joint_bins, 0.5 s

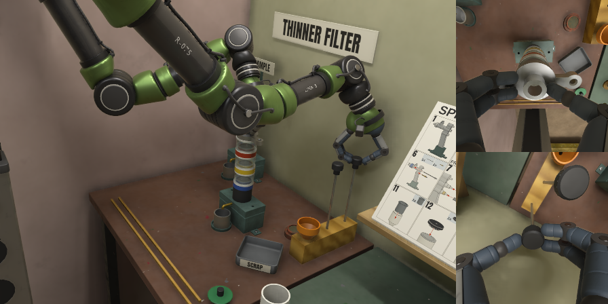R joints -3 37 64 -34 -79 -122, 722 -248 240, 0 0 -100, -58 82 0, 22, tips 0 -20 130, 12 19 131, -12 18 131. L joints -22 20 99 38 -102 118, 526 -28 281, 3 2 -100, -13 -99 -2, 34, tips 0 26 129, 12 -25 130, -12 -25 130. Torso joints 774. Base. Camera -112 -847 695, 52 74 -42, 83 -56 5

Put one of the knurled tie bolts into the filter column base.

128 128 128 128 128 128 35 128 128 128 128 128 128 128 128 128 128 131 133 129 122 133 78 128 128 129 128 128 128 128 128 128 128 128 128 128
